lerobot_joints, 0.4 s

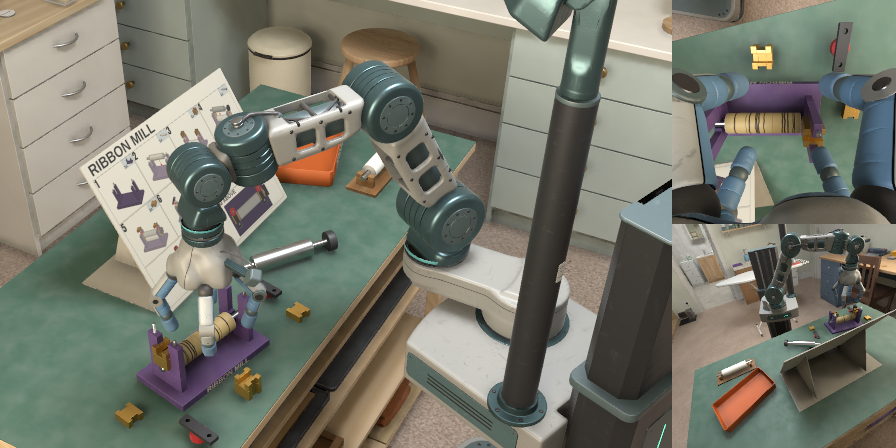R joints -20 -58 21 84 0 75 24, 307 461 151, 0 0 -100, 59 80 0, 93, tips 0 -56 157, 56 0 157, 0 56 157, -56 0 158. Torso joints 509. Base. Camera -579 1028 1090, 59 -55 -59, -67 -74 2
{"j1.pos": -19.6, "j2.pos": -57.7, "j3.pos": 21.2, "j4.pos": 84.0, "j5.pos": -0.2, "j6.pos": 74.6, "j7.pos": 23.9, "grip.pos": 58, "thumb_x.pos": 0.0, "thumb_y.pos": -56.2, "thumb_z.pos": 157.0, "index_x.pos": 55.8, "index_y.pos": 0.0, "index_z.pos": 157.1, "middle_x.pos": 0.0, "middle_y.pos": 56.0, "middle_z.pos": 157.3, "ring_x.pos": -56.2, "ring_y.pos": 0.0, "ring_z.pos": 157.6, "t1.pos": 509.4, "forward.pos": 0.0, "left.pos": 0.0, "turn_left.pos": 0.0}

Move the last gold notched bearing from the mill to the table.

{"j1.pos": -25.6, "j2.pos": -46.2, "j3.pos": 33.0, "j4.pos": 68.5, "j5.pos": 0.8, "j6.pos": 78.4, "j7.pos": 17.5, "grip.pos": 59, "thumb_x.pos": 0.0, "thumb_y.pos": -56.6, "thumb_z.pos": 156.7, "index_x.pos": 56.2, "index_y.pos": 0.0, "index_z.pos": 156.7, "middle_x.pos": 0.0, "middle_y.pos": 57.2, "middle_z.pos": 157.1, "ring_x.pos": -56.4, "ring_y.pos": 0.0, "ring_z.pos": 157.1, "t1.pos": 509.4, "forward.pos": 0.0, "left.pos": 0.0, "turn_left.pos": 0.0}
